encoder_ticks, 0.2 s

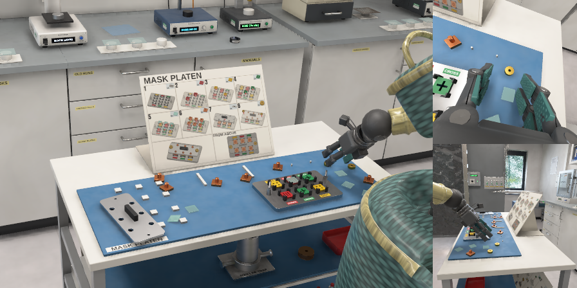R joints 137 64 36 127 -122 -54 -103, 717 -351 74, 65 -4 -76, -7 -100 -1, 54. Torso joints 572. Camera -551 824 963, 77 -45 -46, -48 -88 6
3610,2774,2454,3494,657,1437,875,54,572

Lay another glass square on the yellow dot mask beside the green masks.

3610,2793,2445,3486,654,1443,857,54,571
